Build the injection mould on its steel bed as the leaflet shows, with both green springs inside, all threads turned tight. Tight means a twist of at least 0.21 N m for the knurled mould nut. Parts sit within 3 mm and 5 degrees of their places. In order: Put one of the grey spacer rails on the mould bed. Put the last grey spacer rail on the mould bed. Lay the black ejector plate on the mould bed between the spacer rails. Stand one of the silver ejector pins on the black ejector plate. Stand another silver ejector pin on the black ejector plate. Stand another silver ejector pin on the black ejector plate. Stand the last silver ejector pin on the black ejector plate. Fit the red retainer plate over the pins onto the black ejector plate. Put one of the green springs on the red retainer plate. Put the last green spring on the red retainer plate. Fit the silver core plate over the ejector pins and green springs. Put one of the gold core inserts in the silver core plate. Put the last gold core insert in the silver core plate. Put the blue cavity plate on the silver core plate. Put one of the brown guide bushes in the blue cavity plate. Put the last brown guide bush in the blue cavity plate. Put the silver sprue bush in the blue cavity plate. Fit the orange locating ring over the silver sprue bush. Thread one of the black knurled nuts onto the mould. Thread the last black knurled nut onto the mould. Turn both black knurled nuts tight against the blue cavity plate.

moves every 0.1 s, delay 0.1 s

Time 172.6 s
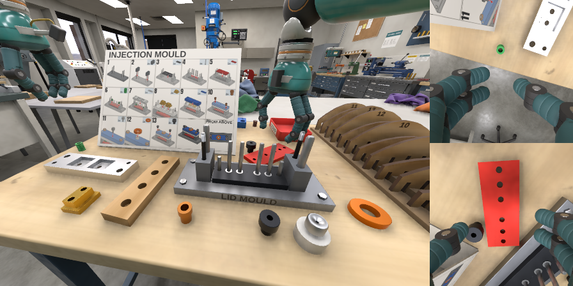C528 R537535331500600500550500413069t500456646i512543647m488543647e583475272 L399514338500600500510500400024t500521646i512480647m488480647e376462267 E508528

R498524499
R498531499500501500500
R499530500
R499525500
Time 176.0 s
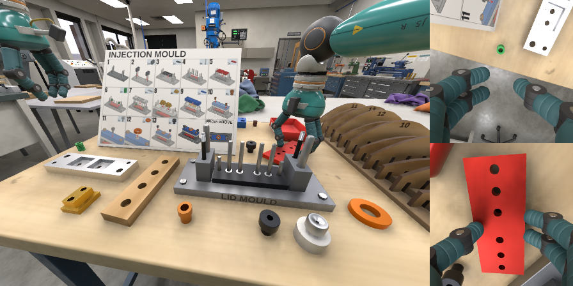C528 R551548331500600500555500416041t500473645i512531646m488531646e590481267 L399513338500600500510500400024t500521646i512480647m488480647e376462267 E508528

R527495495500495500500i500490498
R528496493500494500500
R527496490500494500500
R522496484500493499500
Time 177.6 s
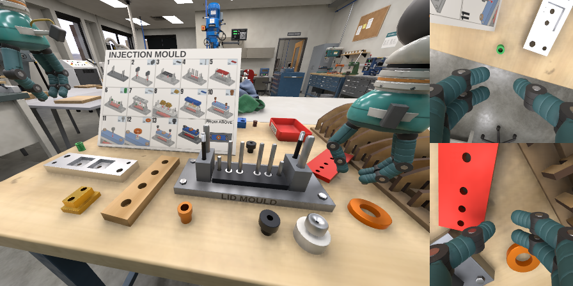C528 R566545303500600500577500437015t500486645i512517647m488517647e616477248 L399514338500600500510500400024t500521646i512480647m488480647e376462267 E508528

Ri500495500m500495500
Rt500504500i500495500m500495500
Rt500504500i500495500m500495500
Rt500504500i500495500m500495500
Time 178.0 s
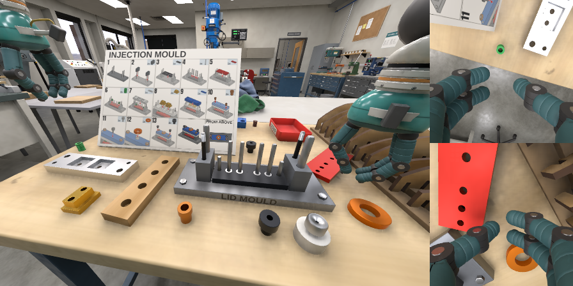C528 R566545303500600500577500437004t500491645i512512647m488512647e616477248 L399514338500600500510500400024t500521646i512480647m488480647e376462267 E508528

Rt500502500i500498500m500498500
R500497500t500487500i500509500m500509500
R500491500t500478500i500519500m500519500
R500487502500501500500t500472500i500526500m500526500
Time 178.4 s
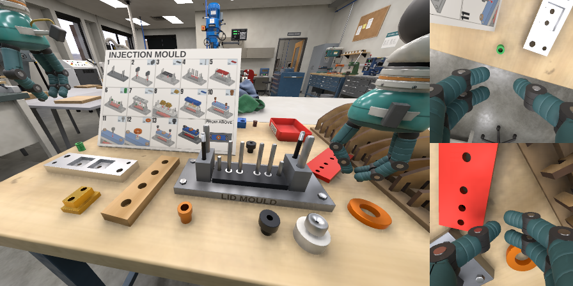C528 R566543303500600500577500437017t500483645i512517647m488516647e616476248 L399514338500600500510500400024t500521646i512480647m488480647e376462267 E508528

R500488504500502500500t500473500i500526500m500527500
R501491507500503500500
R501495510500504500500
R501498511500505500500
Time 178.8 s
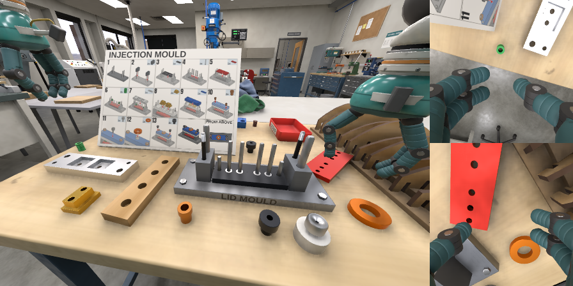C528 R566539306500600500575500433067t500457646i512541647m488542647e615475249 L399514338500600500510500400024t500521646i512480647m488480647e376462268 E508528

R501500511500505500500i500502500
R500500511500505500500
R501499512500506500500
R501499512500506500500
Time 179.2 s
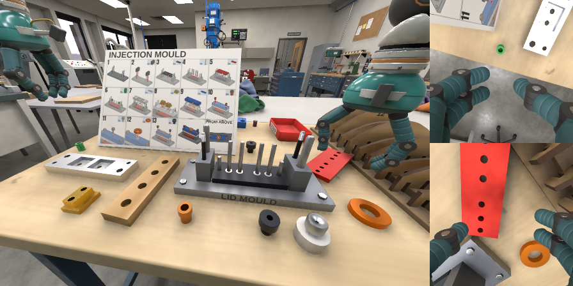C528 R567539311500600500569500427070t500456645i512542647m488543647e612475252 L399514338500600500510500400024t500521646i512480647m488480647e376462268 E508528

R501499512500505500500
R501499511500505500500
R501500511500505500500
R501500511500505500500
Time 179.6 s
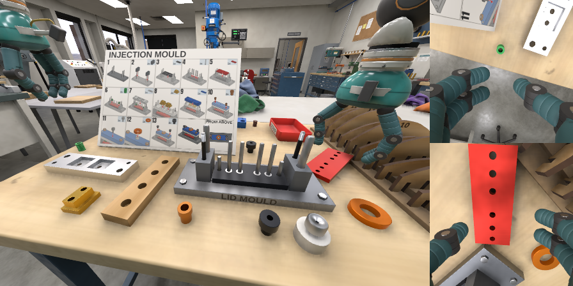C528 R567539316500600500563500422070t500456645i512543647m488543647e610475254 L399514338500600500510500400024t500521646i512480647m488480647e376462267 E508528

R501499512500505500500
R500499509500504500500
hold
hold
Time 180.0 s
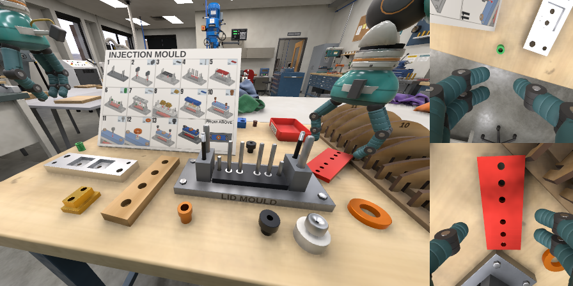C528 R567538319500600499558500419070t500456645i512543647m488543647e607476256 L399514338500600500510500400024t500521646i512480647m488480647e376462267 E508528

R500502500
R501510500
R501518499500501500500
R501522499
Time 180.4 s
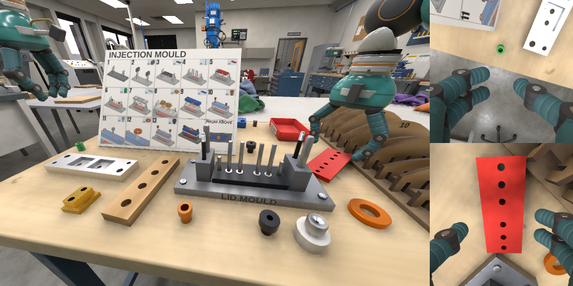C528 R568542319500600500558500419070t500456645i512543647m488543647e607477256 L399514338500600500510500400024t500521646i512480647m488480647e376462268 E508528

R500522500
R500518500
R500514500
R500508500
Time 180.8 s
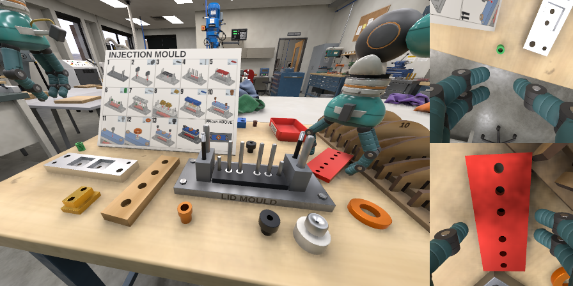C528 R568550319500600500558500418070t500456645i512543647m488543647e607481256 L399514338500600500510500400024t500521646i512480647m488480647e376462267 E508528

hold
hold
R500501500499501496500
R500502500499501493500
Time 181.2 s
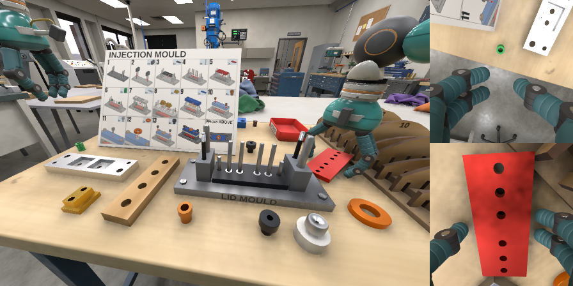C528 R568551319502600499557498418070t500456645i512543647m488543647e606482257 L399514338500600500510500400024t500521646i512480647m488480647e376462268 E508528

R500502501499501494500
hold
hold
hold
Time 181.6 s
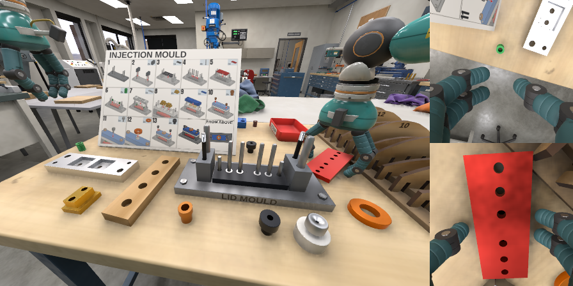C528 R568551319507600499557495418069t500457645i512543647m488543647e604481258 L399514338500600500510500400024t500521646i512480647m488480647e376463268 E508528

Rt500504500i500496500m500496500
Rt500505500i500495500m500495500
hold
Rt500505500i500495500m500495500
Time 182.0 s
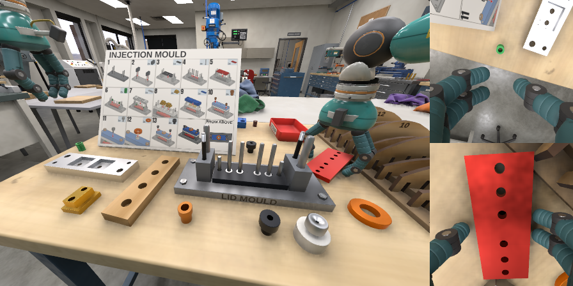C528 R568551319507600499557495418064t500458645i512539647m488539647e604481258 L399514338500600500510500400024t500521646i512480647m488480647e376462268 E508528

Rt500505500i500495500m500495500
Rt500505500i500495500m500495500
Rt500502501i500499500m500499500
Rt500509499i500495499m500495499
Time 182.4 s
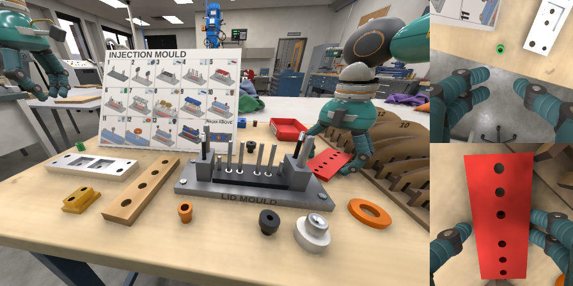C528 R568551319507600499557495418058t500460645i512535647m488535647e604481258 L399514338500600500510500400024t500521646i512480647m488480647e376462268 E508528

Rt500517498i500489498m500489498
Rt500523495i500484497m500484497
Ri500486497m500487497
Rt500523494i500482496m500483496
R501502498
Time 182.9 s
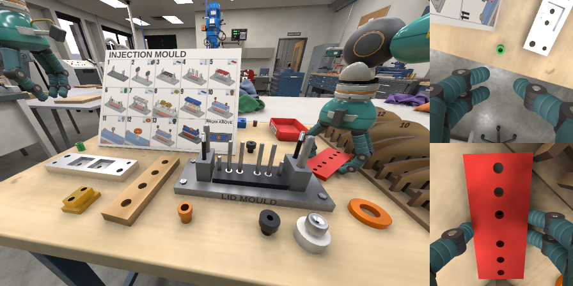C528 R568551319507600499557495418050t500464645i512532646m488532646e604481258 L399514338500600500510500400024t500521646i512480647m488480647e376462268 E508528

R501499498
R501496499
R501491500
R500487500
R500485500
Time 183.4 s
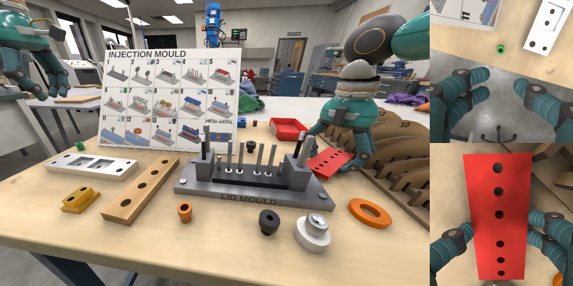C528 R568548319507600498557494418050t500464645i512532646m488532646e605479258 L399513338500600500510500400024t500521646i512480647m488480647e376462267 E508528

R500486500
R500491500
hold
hold
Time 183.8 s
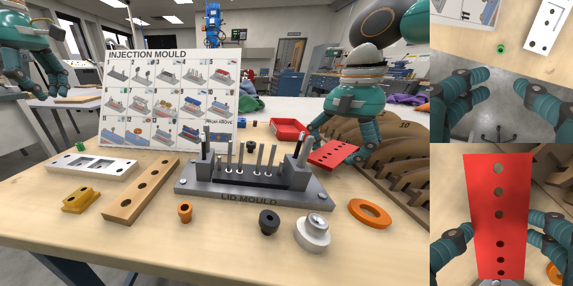C528 R568544319507600498556494418050t500464645i512532646m488532646e605478258 L399513338500600500510500400024t500521646i512480647m488480647e376462267 E508528

R500487500
R500474500
R498461499
R495456498500501500500
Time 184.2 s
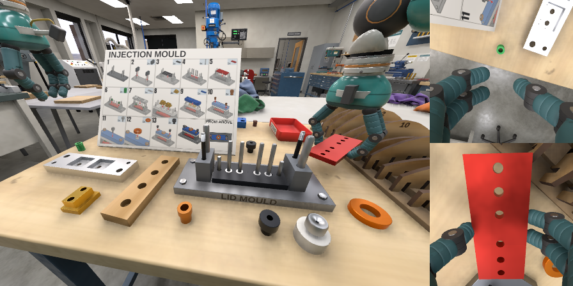C528 R568537319507600498556494418050t500464645i512532646m488532646e606473258 L399513338500600500510500400024t500521646i512480647m488480647e376462267 E508528

R486453496500505501500
R476459493500510501500
R464472489501514501500
R457485487501516502500
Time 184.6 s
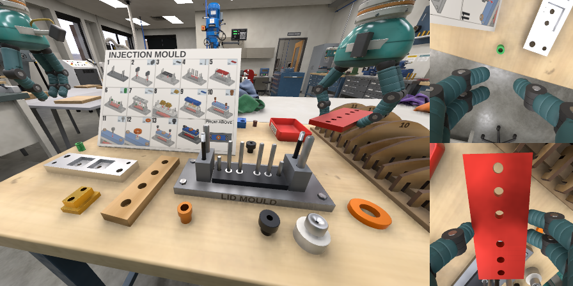C528 R560518317506600499548496412050t500465645i512532646m488532646e603466260 L399514338500600500510500400024t500521646i512480647m488480647e376462267 E508528

R454494487501517502500
R454498487501518502500
R454500486501518502500
R454500486501518502500
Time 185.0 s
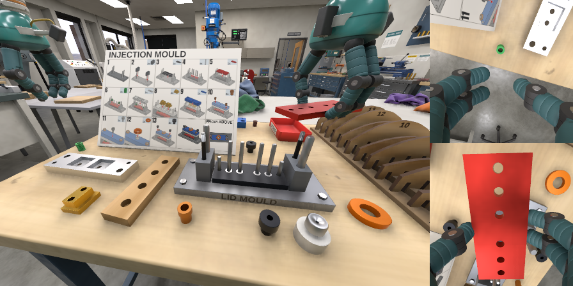C528 R541516311504600499523499403050t500465645i512532646m488532646e595466266 L399514338500600500510500400024t500521646i512480647m488480647e376462267 E508528

R454499487500518502500
R456501487500518502500
R461507488500516502500
R470514491500512501500
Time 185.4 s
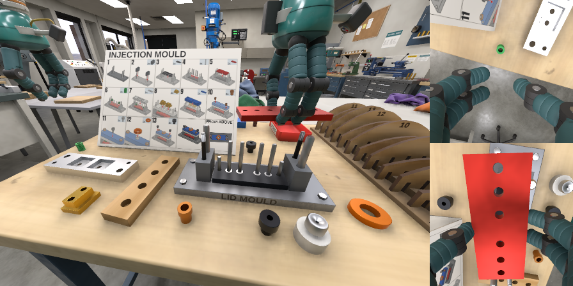C528 R521517305502600500497500400050t500465645i512532646m488532646e585467271 L399514338500600500510500400024t500521646i512480647m488480647e376462267 E508528

R484519495500507501500
R495520499
R500513500
hold
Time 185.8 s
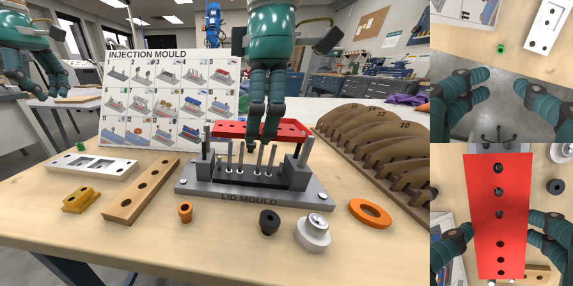C528 R515525304501600500488500401050t500465645i512532646m488532646e582471272 L399514338500600500510500400024t500521646i512480647m488480647e376462267 E508528

hold
hold
R500504501
R500509501501500499500
